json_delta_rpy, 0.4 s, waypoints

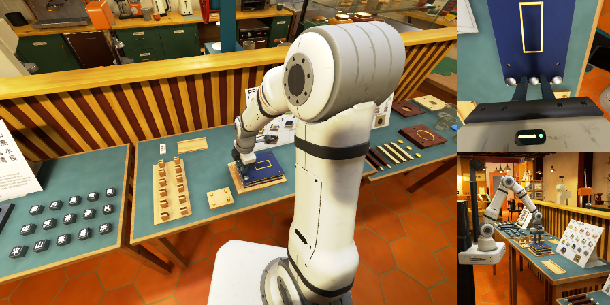R 445 173 65, 0 0 -100, -88 -47 0, 26. Base. Head 9 49. Camera 1 162 667, 65 10 -75, 16 -99 0

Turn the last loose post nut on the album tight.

{"arm": {"position": {"x": -0.9, "y": -0.1, "z": -0.2}, "rotation": {"roll": 0.0, "pitch": 0.0, "yaw": 17.0}, "grip": 0.00}}
